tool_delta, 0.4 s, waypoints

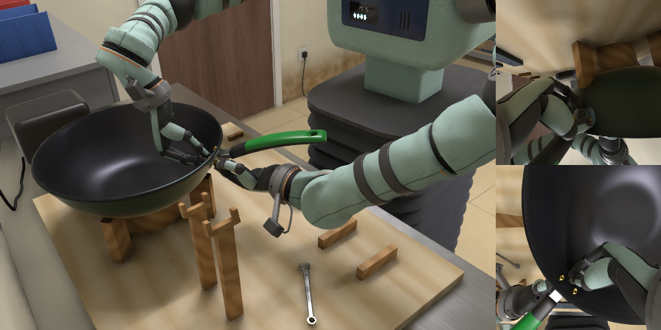R -101 392 620, 86 46 -20, -46 88 7, 0, tips 11 38 103, 18 43 105, 4 44 105. L -84 401 619, -85 -48 22, 18 -66 -73, 0, tips 17 -30 90, 17 -46 92, 6 -36 57. Base. Camera 1397, -4 56 83, 100 7 0

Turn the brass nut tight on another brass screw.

R500500503t503504499i499497499m500498499 L499502501499505473505t499505500i498495500m500500501 B500500500
